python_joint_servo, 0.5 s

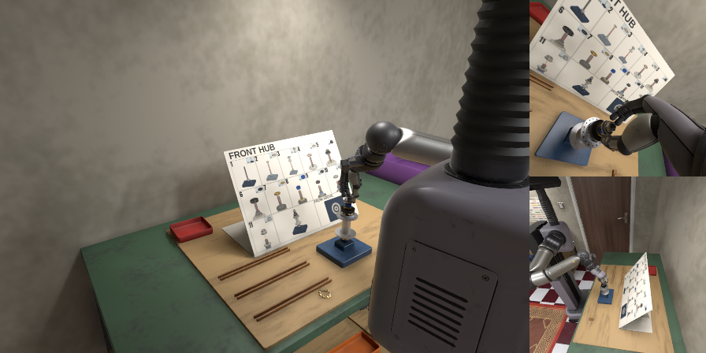R joints 138 107 48 132 -127 -83 58, 393 -356 184, -2 0 -100, 86 -50 -2, 24, tips 12 21 104, 20 57 105, 6 58 105, -8 33 55. Torso joints 843. Base. Camera -15 343 549, 67 -65 -37, -70 -72 -1
arm.servo_j([2.400, 1.868, 0.840, 2.306, -2.224, -1.444, 1.015])
arm.gripper.move(0.024)
arm.move_thumb(0.012, 0.021, 0.104)
arm.move_index(0.020, 0.057, 0.105)
arm.move_middle(0.006, 0.058, 0.105)
arm.move_ring(-0.008, 0.033, 0.055)
torso.move(0.843)
base.move(0.000, 0.000, 0.000)

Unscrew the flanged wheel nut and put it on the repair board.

arm.servo_j([2.340, 1.322, 0.717, 2.123, -1.959, -1.832, 2.281])
arm.move_index(0.020, 0.058, 0.105)
